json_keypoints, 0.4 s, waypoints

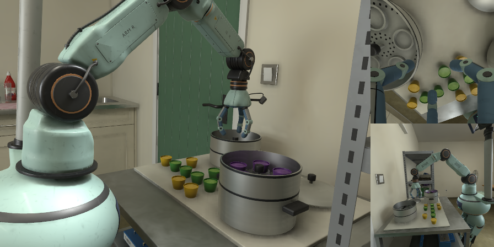R 566 78 173, -1 -1 -100, -86 -50 1, 66, tips 0 -41 146, 35 20 146, -36 21 147. Base. Camera -121 -662 394, 53 83 -19, 85 -53 3
{"arm": {"points": [566.6, 79.2, 293.2, 603.0, 99.7, 172.8, 528.7, 56.4, 173.7], "thumb": [0.0, -40.9, 146.2], "index": [35.1, 20.3, 146.4], "middle": [-36.0, 21.0, 147.0]}, "base": [0.0, 0.0, 0.000]}

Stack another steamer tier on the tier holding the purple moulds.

{"arm": {"points": [655.0, 172.9, 273.3, 687.1, 201.3, 153.1, 622.5, 144.1, 153.4], "thumb": [0.0, -41.1, 146.2], "index": [35.3, 20.2, 146.3], "middle": [-35.7, 21.4, 146.9]}, "base": [-0.1, 0.1, 0.000]}
